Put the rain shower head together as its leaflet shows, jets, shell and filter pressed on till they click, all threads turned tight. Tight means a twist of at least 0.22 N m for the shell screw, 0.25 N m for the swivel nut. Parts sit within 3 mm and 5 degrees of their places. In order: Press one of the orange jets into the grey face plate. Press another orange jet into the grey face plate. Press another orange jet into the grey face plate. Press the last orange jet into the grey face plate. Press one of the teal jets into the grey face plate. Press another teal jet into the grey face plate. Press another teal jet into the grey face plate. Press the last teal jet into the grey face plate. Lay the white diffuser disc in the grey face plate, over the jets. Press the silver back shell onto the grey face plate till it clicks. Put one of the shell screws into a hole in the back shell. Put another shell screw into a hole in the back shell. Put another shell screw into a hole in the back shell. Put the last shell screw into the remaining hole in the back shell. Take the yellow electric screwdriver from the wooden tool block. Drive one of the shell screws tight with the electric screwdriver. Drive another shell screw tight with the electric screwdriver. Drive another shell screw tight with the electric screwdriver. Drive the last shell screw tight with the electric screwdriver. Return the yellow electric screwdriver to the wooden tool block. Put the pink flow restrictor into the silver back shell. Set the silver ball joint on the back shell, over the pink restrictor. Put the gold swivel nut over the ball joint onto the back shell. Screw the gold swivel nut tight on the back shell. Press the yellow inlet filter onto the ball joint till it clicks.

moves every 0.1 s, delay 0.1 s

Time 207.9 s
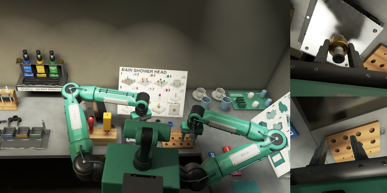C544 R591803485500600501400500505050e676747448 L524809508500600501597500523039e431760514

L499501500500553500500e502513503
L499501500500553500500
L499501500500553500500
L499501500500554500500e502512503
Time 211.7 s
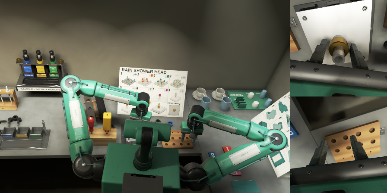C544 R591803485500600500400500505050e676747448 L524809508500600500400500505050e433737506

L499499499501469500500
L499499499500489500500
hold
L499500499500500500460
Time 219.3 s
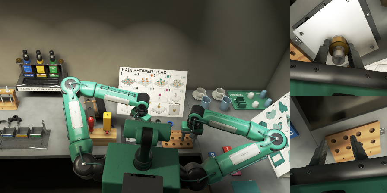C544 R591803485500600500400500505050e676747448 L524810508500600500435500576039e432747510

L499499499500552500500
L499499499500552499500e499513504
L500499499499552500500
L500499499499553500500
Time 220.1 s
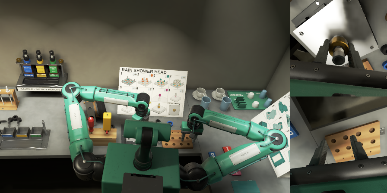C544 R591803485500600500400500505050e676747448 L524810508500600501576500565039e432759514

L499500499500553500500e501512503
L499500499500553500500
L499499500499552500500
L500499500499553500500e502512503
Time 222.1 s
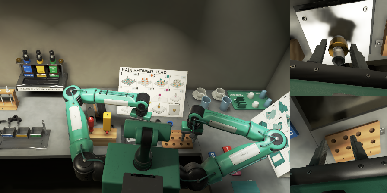C544 R591803485500600500400500505050e676747448 L524810508500600500600500496051e432763515

L499500499500447500500
L499499499500447500500e499486496
L499499499500448500500
L499499499500448500500
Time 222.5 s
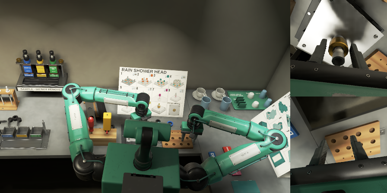C544 R591803485500600500400500505050e676747448 L524810508500600500573500568051e431758514

L499499499500448501500e501488497
L499499499500448501500
L500499499501447500500e501486496
L499500499501447500500
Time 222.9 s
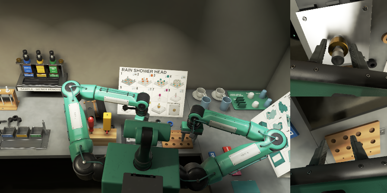C544 R591803485500600500400500505050e676747448 L524810508500600500505500600051e432752512

L499499499500447500500e500486495
L499499499500447500500
L499499499500447500500
L499499499500448500500e501485494
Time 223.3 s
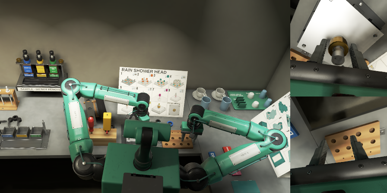C544 R591803485500600500400500505050e676747448 L524810508500600500433500574051e432746510

L499499499500447500500
L499499499501448500500
L499499499500448500500e503483493
L499499499500451500500
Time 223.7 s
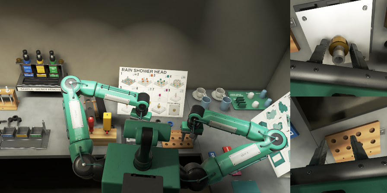C544 R591803485500600500400500505050e676747448 L524810508500600500400500505051e433738507

L499499499500469500500
L499500499
L499500500500498500500
L499499499501500500460
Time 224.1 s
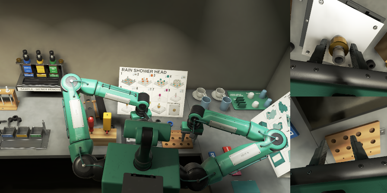C544 R591803485500600500400500505050e676747448 L524810508500600500405500468051e433736506

L499499499501500500460
L499499499500500500460
L499499499500500500490
L499499499500504500490
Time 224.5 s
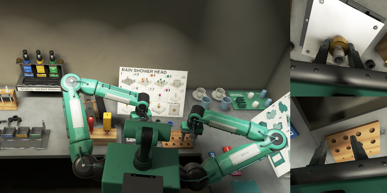C544 R591803485500600500400500505050e676747448 L524810508500600500405500468038e433736506

L499499499500522500490
L499499499500542500500e497515507
L500499499499552500500
L500499499499553500500e498518508
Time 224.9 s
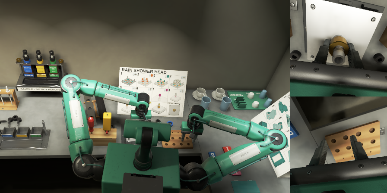C544 R591803485500600500400500505050e676747448 L524810508500600501400500509038e432741508

L499499499500554500500
L499499499500554500500e498515506
L499499499500554500500
L499499499500550500500
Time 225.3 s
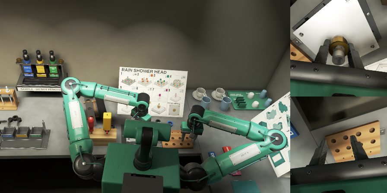C544 R591803485500600500400500505050e676747448 L524810508500600501437499577038e432748511

L499499499499532500500
L499499499499512500500
hold
L499499499500500500500
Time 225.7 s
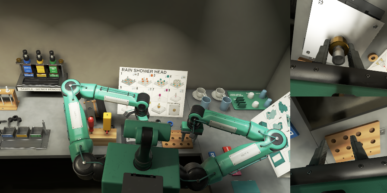C544 R591803485500600500400500505050e676747448 L524810508500600500471499596038e432751512

hold
L499499499499504500500e500500500
L499499499499522500500e499504501
L499499499499542500500
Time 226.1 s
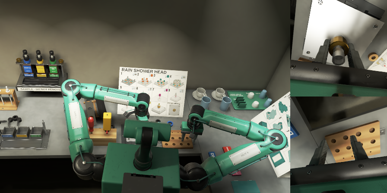C544 R591803485500600500400500505050e676747448 L524810508500600501477499597038e432751512

L499499499499551500500
L499500499499554500500e499515505
L499500499499554500500
L499500500499554500500
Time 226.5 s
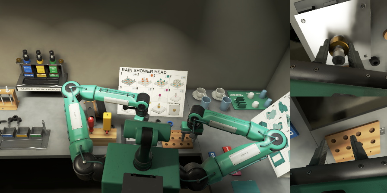C544 R591803485500600500400500505050e676747448 L524810508500600501549499587038e432757514

L499500500499554500500e499512503
L499500500499554500500
L499500500500553500500
L499500500500551500500
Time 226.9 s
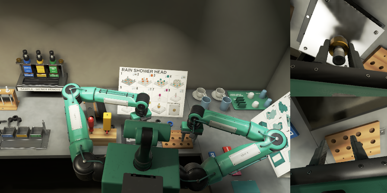C544 R591803485500600500400500505050e676748448 L524810508500600500597499526038e432763515

L499500500499538500500e502508502
L500500500499522501500
L500500500500515501500
L500499500500513500500
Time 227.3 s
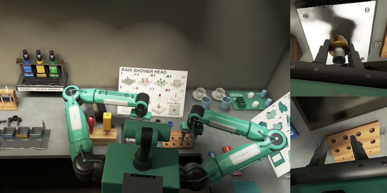C544 R591803485500600501400500505050e676748448 L524810508500600500597500477038e432765516

L499499500500513500500
L499499500500513500500
L500499500500513500500
L500499500500513500500
